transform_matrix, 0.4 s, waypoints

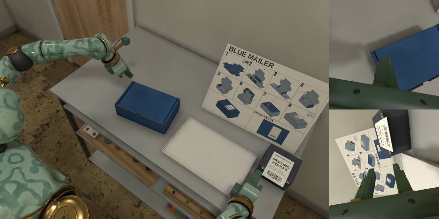R 544 -614 900, 94 -9 -31, -31 4 -95, 35. L 689 -14 936, 41 -25 -88, -50 -86 1, 0. Base. Camera 99 -513 1701, 53 29 -80, 51 -86 2
right matrix: -0.100 -0.312 0.945 0.544 -0.995 0.037 -0.093 -0.614 -0.006 -0.949 -0.314 0.900; gripper: 0.035
left matrix: 0.763 -0.502 0.408 0.689 -0.438 -0.865 -0.246 -0.014 0.476 0.009 -0.879 0.936; gripper: 0.000
base: 0.000 0.000 0.000

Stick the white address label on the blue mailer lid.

right matrix: -0.108 -0.165 0.980 0.546 -0.994 0.023 -0.105 -0.668 -0.005 -0.986 -0.166 0.876
left matrix: 0.763 -0.502 0.407 0.689 -0.437 -0.865 -0.247 -0.014 0.476 0.010 -0.879 0.936
